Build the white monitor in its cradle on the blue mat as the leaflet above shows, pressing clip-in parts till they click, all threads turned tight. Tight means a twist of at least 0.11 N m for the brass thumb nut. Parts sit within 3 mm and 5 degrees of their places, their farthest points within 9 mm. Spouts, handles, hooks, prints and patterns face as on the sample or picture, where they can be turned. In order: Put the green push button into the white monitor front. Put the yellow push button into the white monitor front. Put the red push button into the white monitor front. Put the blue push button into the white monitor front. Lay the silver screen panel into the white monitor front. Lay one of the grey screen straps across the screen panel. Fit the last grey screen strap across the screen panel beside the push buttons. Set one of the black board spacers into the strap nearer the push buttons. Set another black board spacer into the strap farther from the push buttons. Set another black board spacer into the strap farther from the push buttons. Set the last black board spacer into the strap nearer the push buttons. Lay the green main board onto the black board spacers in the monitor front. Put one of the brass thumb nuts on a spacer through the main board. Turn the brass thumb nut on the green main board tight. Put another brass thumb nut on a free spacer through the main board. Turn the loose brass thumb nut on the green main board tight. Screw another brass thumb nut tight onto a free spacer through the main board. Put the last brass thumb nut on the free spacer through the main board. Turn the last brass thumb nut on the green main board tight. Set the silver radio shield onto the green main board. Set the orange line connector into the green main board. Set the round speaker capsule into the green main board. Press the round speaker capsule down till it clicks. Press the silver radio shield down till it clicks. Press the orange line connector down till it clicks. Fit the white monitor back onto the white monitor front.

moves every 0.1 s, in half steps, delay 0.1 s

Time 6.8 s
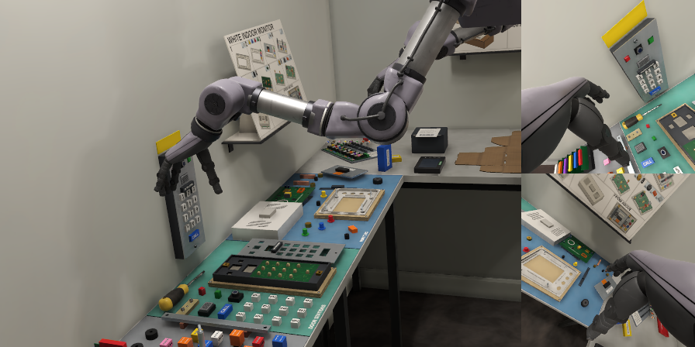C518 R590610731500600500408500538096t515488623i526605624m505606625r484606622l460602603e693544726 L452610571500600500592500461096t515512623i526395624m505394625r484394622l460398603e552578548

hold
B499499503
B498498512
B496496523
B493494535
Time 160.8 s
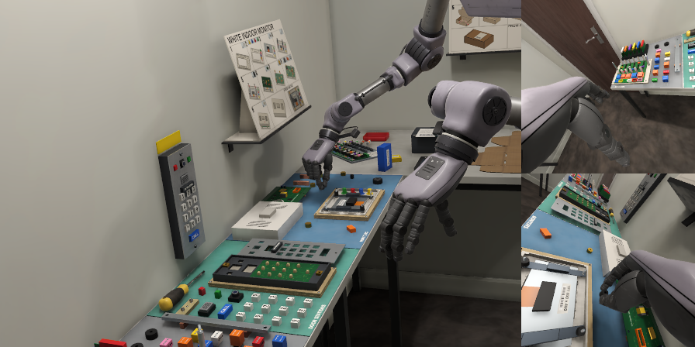C518 R530662702498600497427497432000t514535625i521556626m505544566r488542558l472539553e617577729 L551610478500600500593500536096t515512623i526395624m505394625r484394622l460398603e639578531

R499502440498478500500
R500518466498486500500
R500526484498492500500
R500526496500496500500
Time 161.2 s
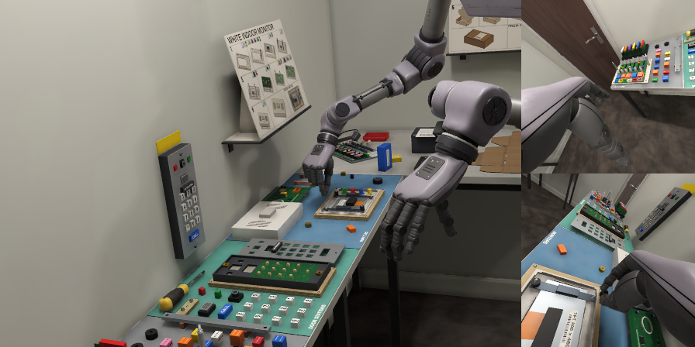C518 R530663691499600496438496422000t514535625i521556626m505544566r488542558l472539553e615581723 L551610478500600500593500536096t515512623i526395624m505394625r484394622l460398603e639578531

R500518500500498500500
R500508500
hold
Rt504509497
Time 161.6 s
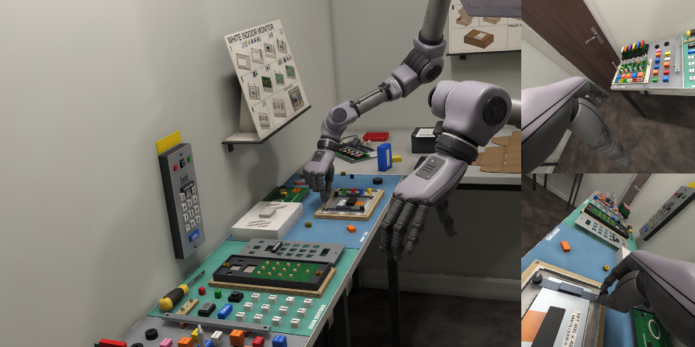C518 R530667691499600496439496421000t514535625i521556626m505544566r488542558l472539553e615582721 L551610478500600500593500536096t515512623i526395624m505394625r484394622l460398603e639578530

hold
hold
R500504498
R500506498
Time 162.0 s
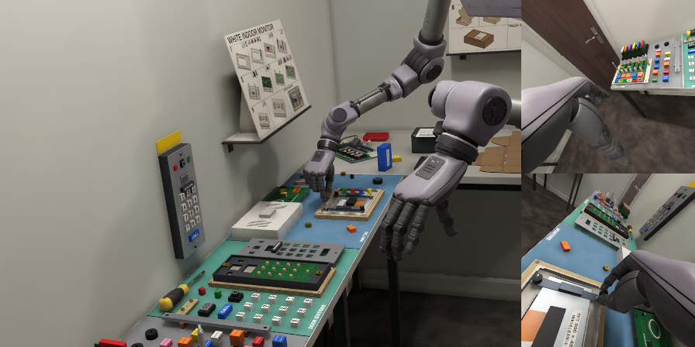C518 R530667691499600496439496421000t516535625i521557626m505544566r488542558l472539553e615582721 L551610478500600500593500536096t515512623i526395624m505394625r484394622l460398603e639578530

R500508498
R500510500
hold
R500502498
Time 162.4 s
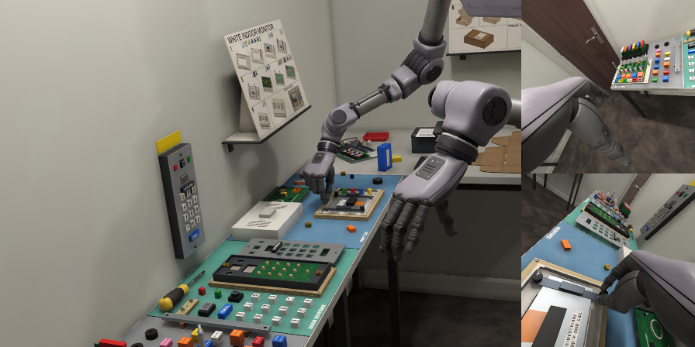C518 R530668690499600496439496421000t516535625i521557626m505544566r488542558l472539553e614583720 L551610478500600500593500536096t515512623i526395624m505394625r484394622l460398603e639578530

hold
hold
R500508500
R500516500t501509498
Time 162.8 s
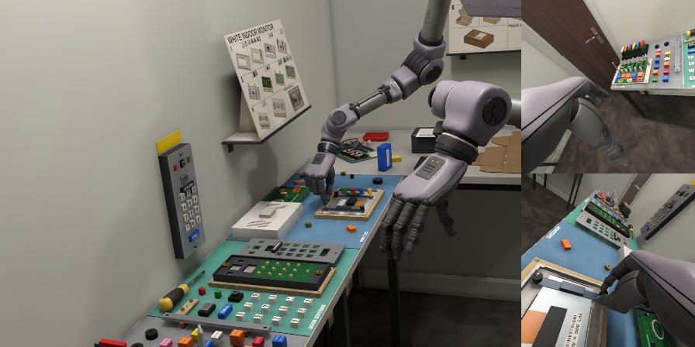C518 R530669690499600496439496421000t516535625i521557626m505544566r488542558l472539553e614583719 L551610478500600500593500536096t515512623i526395624m505394625r484394622l460398603e639578530

R500518500
R500514500
R500510500
R500504500
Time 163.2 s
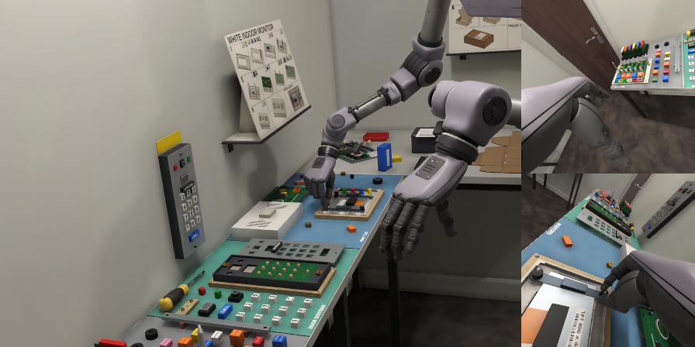C518 R530672690499600496439496421000t515535625i521556626m505544566r488542558l472539553e613584717 L551610478500600500593500536096t515512623i526395624m505394625r484394622l460398603e639578530

R500502500
hold
hold
hold
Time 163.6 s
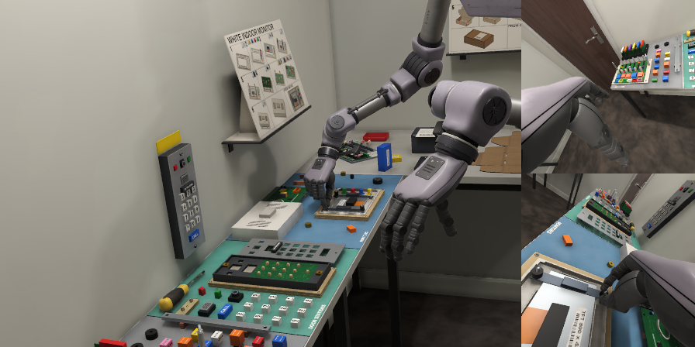C518 R530672690499600496439496421000t515535625i521556626m505544566r488542558l472539553e612584717 L551610478500600500593500536096t515512623i526395624m505394625r484394622l460398603e639578530

hold
Rt502507498i499493498
R502502500500502500500t501503499i500497499
Rt500499500i500500499
R500500500i500501500
Rt500499500
R500496500t500499500i500501500
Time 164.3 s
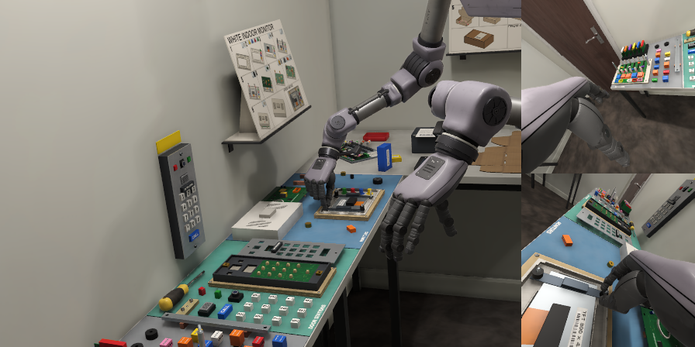C518 R530672690499600496438496422002t514534625i521558627m505544566r488542558l472539553e613584717 L551610478500600500593500536096t515512623i526395624m505394625r484394622l460398603e639578530

R500484500t500497500i500502500
R502470504t501495500i501506500m500500502r500499502l500499502
R506458519500502500500t501494499i501507499m500500505r500499505l500499504
R515458541500504500500t500496499i500505499m500500506r500499505l500499504
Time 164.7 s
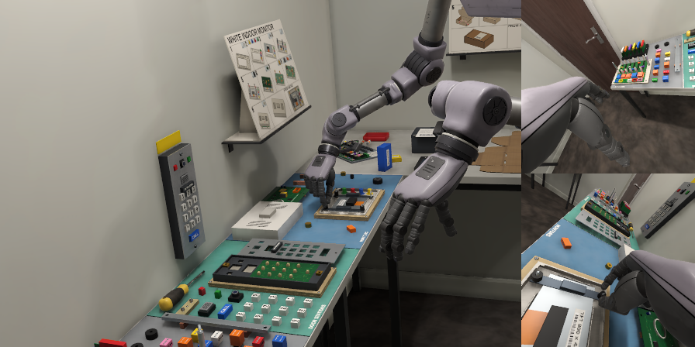C518 R530668691498600496438496422008t515530625i522562626m505544567r488541559l473539554e615581722 L551610478500600500593500536096t515512623i526395624m505394625r484394622l460398603e639578530

R528476567500508500500t500499500m500500505r500499505l500499504
R537496588500510498500i500500501m500500503
R540506600502512498500i500499500m500500502r500500502l500500502
R540506602502514500500r500500501l500500501
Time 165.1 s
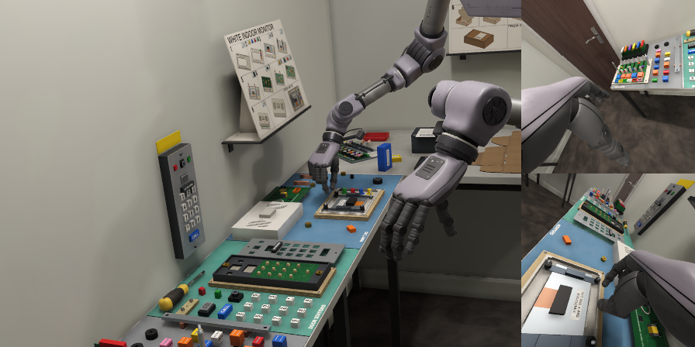C518 R536664706499600496433497426011t515528625i522566626m505543573r489540565l473537559e619571736 L551610478500600500593500536096t515512623i526395624m505394625r484394622l460398603e639578530

R540506600502514500500m500500501r500500501
R540506600502514500500
R540506600502512500500
R542506602502512498500
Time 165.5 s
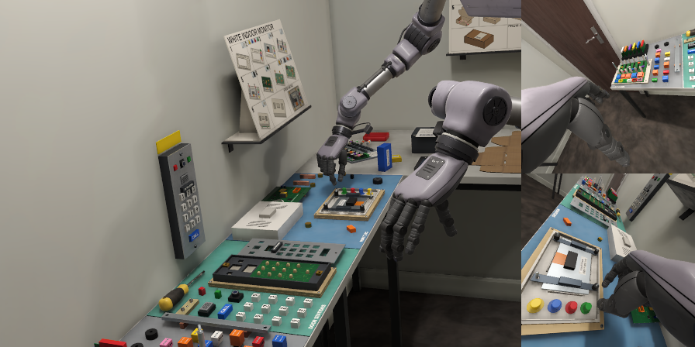C518 R545665728499600498426498433011t515528625i522564626m505543574r489540566l473538559e619559747 L551610478500600500593500536096t515512623i526395624m505394625r484394622l460398603e639578530

R540506600502514498500
R540506600500514498500
R540506600500512500500
R538506596502512500500
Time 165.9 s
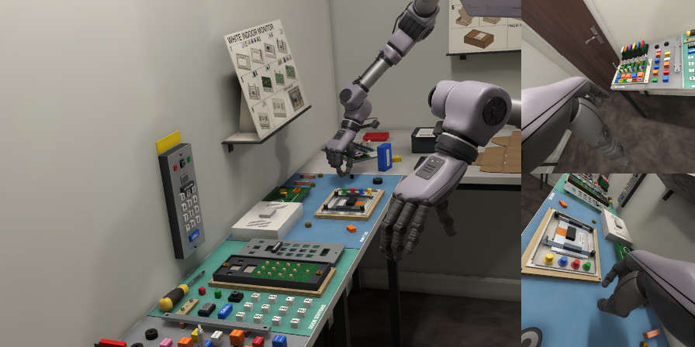C518 R553666750499600499420499440011t515528625i522564626m505543574r489540566l473538559e616553751 L551610478500600500593500536096t515512623i526395624m505394625r484394622l460398603e639578530

R532510579502510498500
R525518561500508498500
R516526536500506500500
R506528513
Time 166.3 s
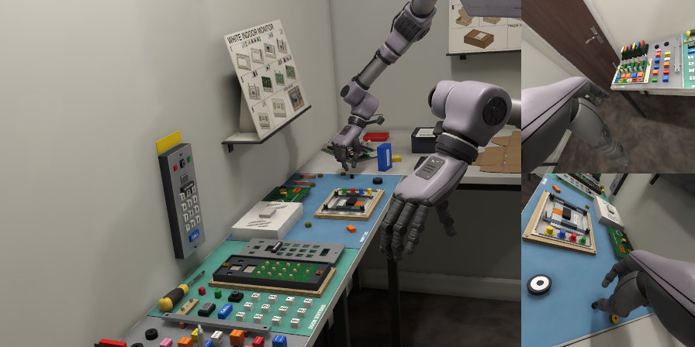C518 R559669766500600500416500446011t515528625i522564626m505543574r489540566l473538559e613557748 L551610478500600500593500536096t515512623i526395624m505394625r484394622l460398603e639578530

R500520500
R500510498
hold
hold
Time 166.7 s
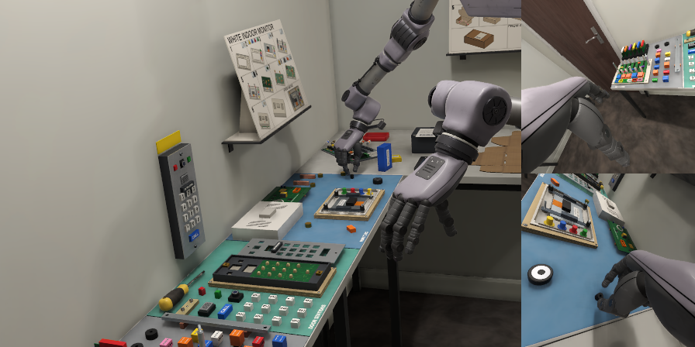C518 R560673766500600500416500446011t515528625i522564626m505543574r489540566l473538559e611561746 L551610478500600500593500536096t515512623i526395624m505394625r484394622l460398603e639578531

hold
R500508502
R500518502
R498520498
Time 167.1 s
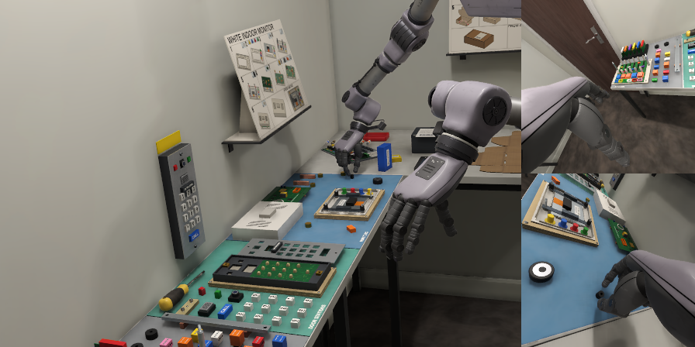C518 R560675766500600500416500446011t515528625i522564626m505543574r489540566l473538559e609563743 L551610478500600500593500536096t515512623i526395624m505394625r484394622l460398603e639578531

R498516498
R500510500
hold
hold
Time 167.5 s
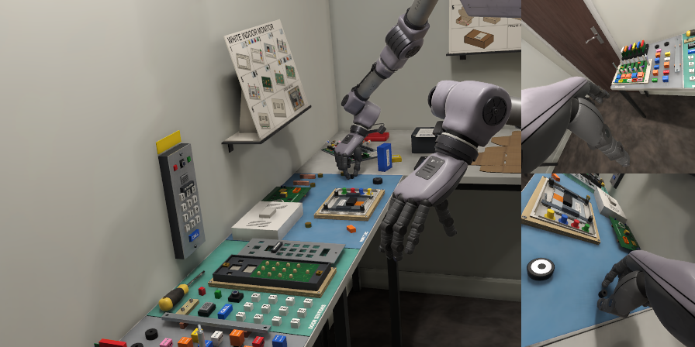C518 R560677766500600500416500446010t516528625i522564626m505543574r489540566l473538559e605565740 L551610478500600500593500536096t515512623i526395624m505394625r484394622l460398603e639578531

Rt499500499
Rt499503500i500498500
Rt499505500i499495500
hold
Rt499506500i499495500
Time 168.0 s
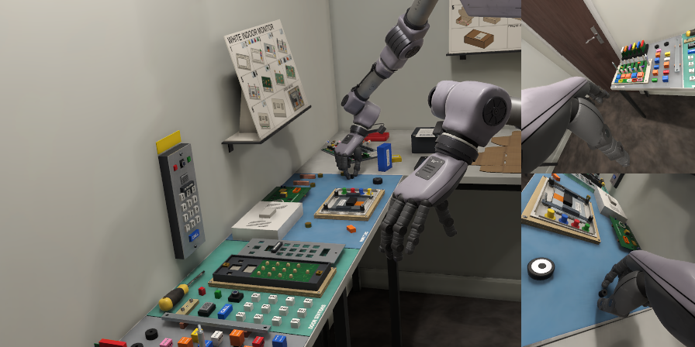C518 R560677767500600500416500446007t516530625i522561626m505543574r489540566l473538559e605565740 L551610478500600500593500536096t515512623i526395624m505394625r484394622l460398603e639578530

Rt499506500i499495500
Rt499507499i499495500
Rt499509499i499494500
R497504494t499506498i500497499
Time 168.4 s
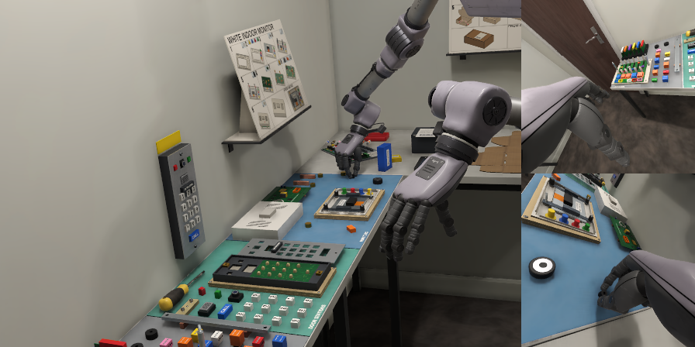C518 R560676767501600500416501446003t516532626i521556626m505543574r489540566l473538559e605565740 L551610478500600500593500536096t515512623i526395624m505394625r484394622l460398603e639578530

Rt500511497i500493497m500500498r500500498l500500498
Rm500500497r500500497
R497500494t500512497i500493498m500500497l500500497
R497486494m500500497r500500497
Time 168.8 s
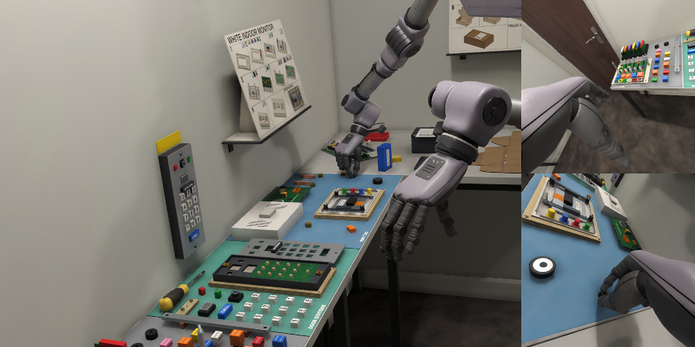C518 R560676767501600500416501446002t516533625i521555626m505544572r489540564l473538558e606565741 L551610478500600500593500536096t515512623i526395624m505394625r484394622l460398603e639578531

R499470492498498502500i499492497m500500497r500500497l500500498
R504462467498492500500m500500497l500500498
R506466429498488500500t503508498m500500497r500501498l500501498
R510474400498486502500
